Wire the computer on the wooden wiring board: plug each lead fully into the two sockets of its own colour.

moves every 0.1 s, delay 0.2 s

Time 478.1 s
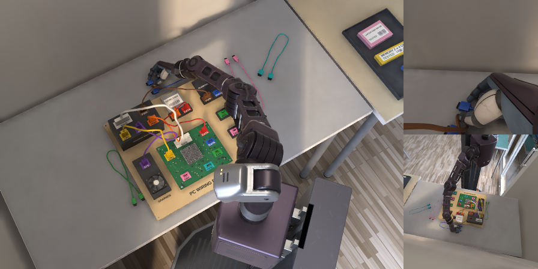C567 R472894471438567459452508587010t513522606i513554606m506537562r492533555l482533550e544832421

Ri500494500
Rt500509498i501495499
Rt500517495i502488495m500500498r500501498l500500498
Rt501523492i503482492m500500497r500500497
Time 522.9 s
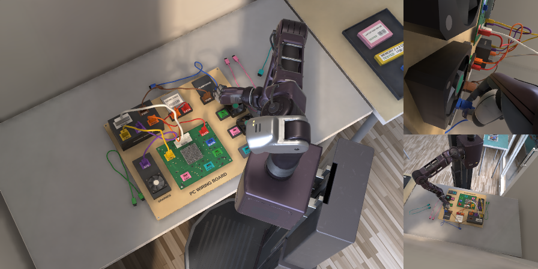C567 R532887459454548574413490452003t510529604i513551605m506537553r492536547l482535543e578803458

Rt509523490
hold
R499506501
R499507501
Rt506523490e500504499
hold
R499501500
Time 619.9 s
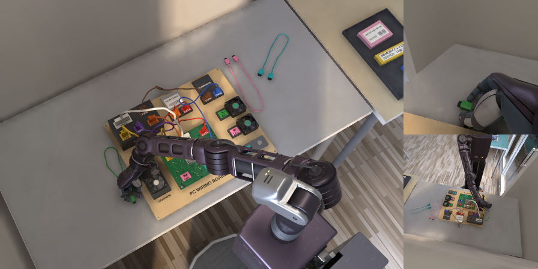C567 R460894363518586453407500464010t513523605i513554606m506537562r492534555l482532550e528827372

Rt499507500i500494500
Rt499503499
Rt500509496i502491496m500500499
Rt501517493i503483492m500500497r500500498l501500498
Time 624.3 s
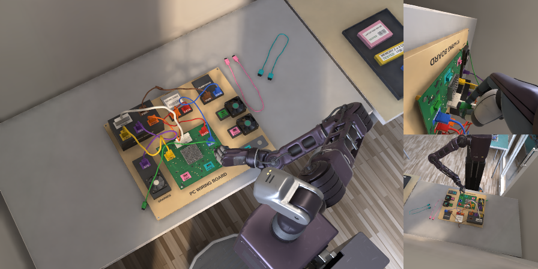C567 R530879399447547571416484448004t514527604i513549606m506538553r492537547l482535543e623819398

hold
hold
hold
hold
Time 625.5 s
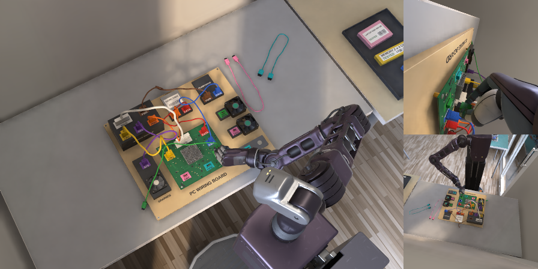C567 R531883401447547571416484448004t514527604i513549606m506538553r492537547l482535543e621821397

R500505499
R500505499
R499506499
R499504499
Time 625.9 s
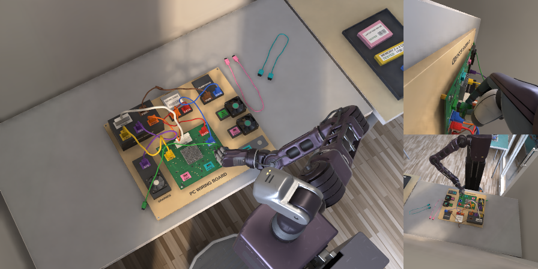C567 R531885401448548571416484448004t514527604i513549606m506538553r492537547l482535543e621822397

hold
hold
hold
R499501500t502511497i502488495
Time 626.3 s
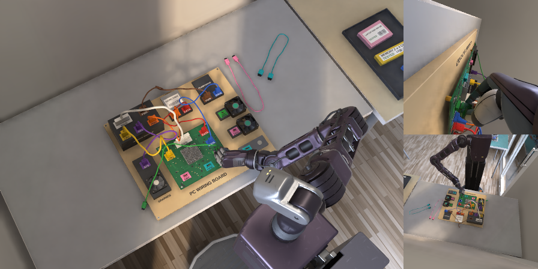C567 R531887401448548571416484448004t513527604i513549606m506538553r492537547l482535543e620823397

Rt502514496i503485494
R499502500t502515495
R499503500t503518494i503482492
R500504501t504521492i503479490
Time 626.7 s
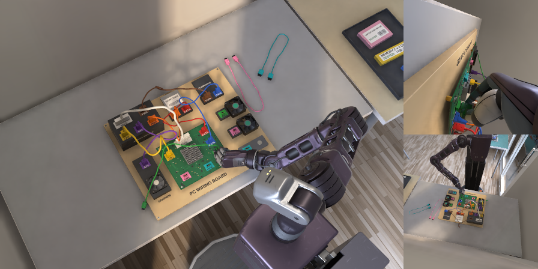C567 R530887401448548571416484448004t513527604i514548606m506538553r492537547l482535543e620823397

R500504501t505523490i503475487
Rt506525489i503472485
Rt507528487i505470483
Rt508529486i507469482
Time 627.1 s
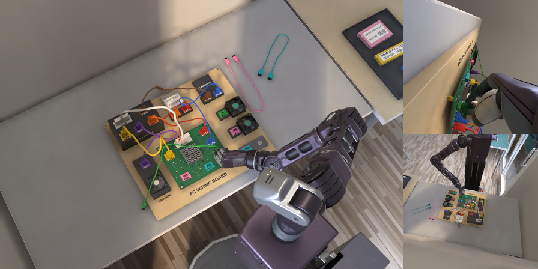C567 R530887401447547571416484448002t511528604i514548606m506538553r492537547l482535543e620824396

hold
Rt508530485i507468481
R500504501497500499500t508531484i507468480
R500506501494500499500
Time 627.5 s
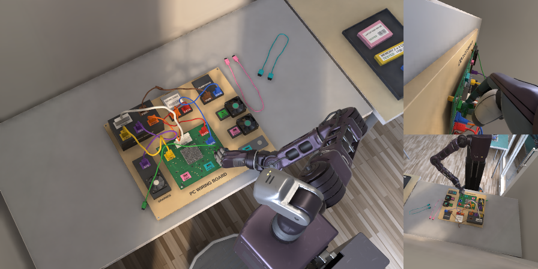C567 R531887401447547571416484448002t511528604i513548605m506538553r492537547l482535543e620824396

R500507501493500499500t509531484
R501507502493499499500
hold
R500507502
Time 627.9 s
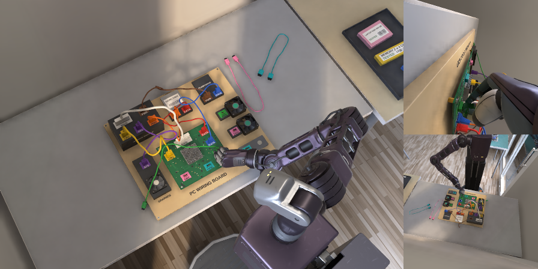C567 R531888401447553566416480449001t509530603i513549606m506538553r492537547l482535543e620823397

R500507501499500498500
Rt512529485i508467480
hold
hold
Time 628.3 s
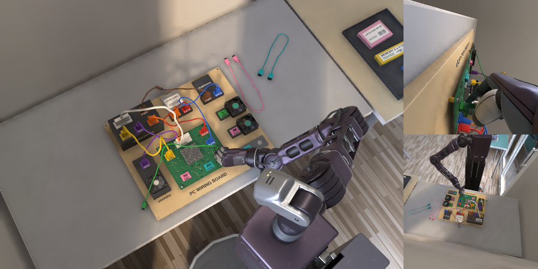C567 R531888401447554566416479449001t509530603i513549606m506538553r492537547l482535543e620823397

R500504501
R500502500
R500499500
R500497500
hold
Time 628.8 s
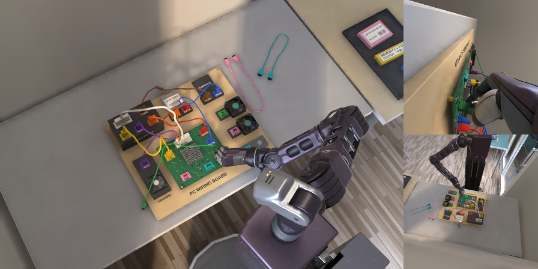C567 R531888401447554565416480450001t511530603i513549606m506538553r492537547l482535543e621822397

R500498499
hold
hold
R500500499t510530484
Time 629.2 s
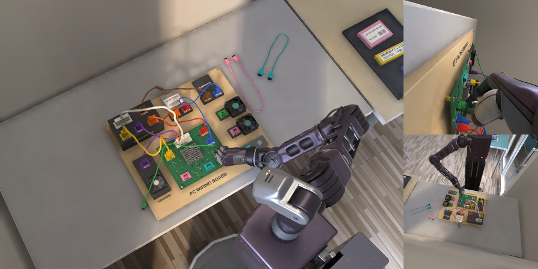C567 R531887401448555565416480449002t513529604i513549606m506538553r492537547l482535543e621822397

hold
R500499499
hold
hold
R500500499
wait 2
Rt509529485i507469481
Rt505515495i503483494
R501498499t500499500i500501500
R506491492t500498500i499502500
R510482486t500496500i499504500
R512468484t500489500i499510499m500499502r500499502l500499502
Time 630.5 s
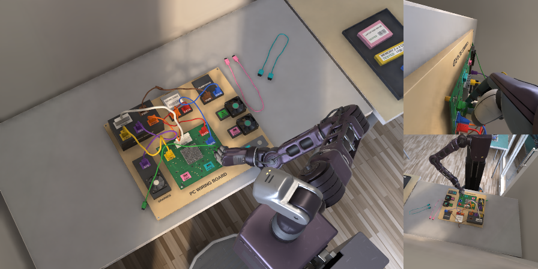C567 R531887401448555565416480449004t513528604i513551606m506538553r492537547l482535543e622821397

R509459487t500491500m500499503l500498503
R504462492i500507499m500499506r500498505l500498505
R500473497t500498500i500502500m500499506r500499503
R499486499m500500505
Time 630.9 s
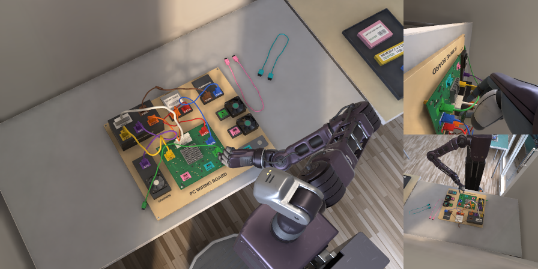C567 R536873395448555565416480450017t513519604i512560605m506537555r492535549l482534545e629812397

R499495499m500500504r500500502
Rl501500501
hold
R499498499t500504501i500495500r500499503l501500502
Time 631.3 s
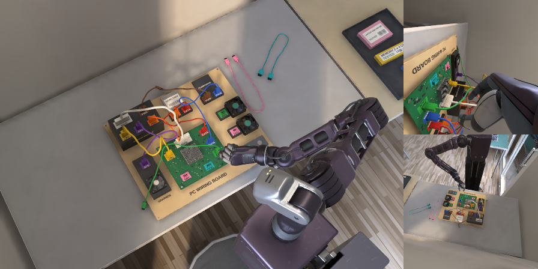C567 R536868395448555565416480450018t513518604i512561605m506536561r492535552l481533548e630810397

R496488498
R491479495t500504500l500500501
R474483486t500505499i501494499r500501500
R458492477499501500500t500501500i500499500r500501500e465529512
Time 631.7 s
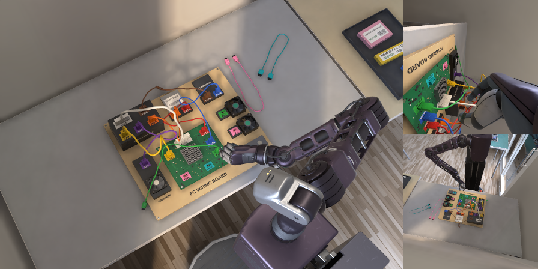C567 R535865394448555565416480450013t513521605i513557605m506536562r492534555l482533550e630809397

R451498474491504498500e451534514
R453498475482508496500e447529513
R454498475477511494500i500501500r500499500
R455498476476512494500
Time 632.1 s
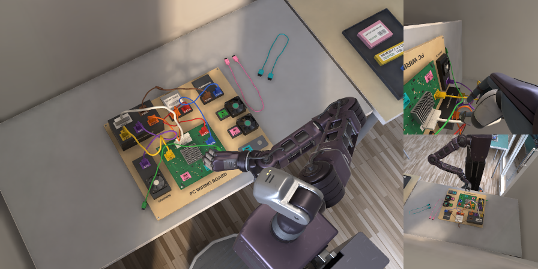C567 R519862386451561562414477455010t513523605i513555605m506536562r492534555l482533550e618818401

R454498475475512494500
R454498475475512494500e438515497
R455498475475512494500
R455499477476512494500
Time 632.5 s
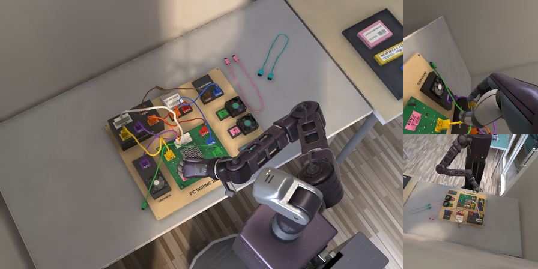C567 R500862375467584544406473479011t513522605i513556605m506536562r492533555l482533550e593828403

R457500478475512494500
R460502479475512494500
R464510482476512495500
R469520485477512495500
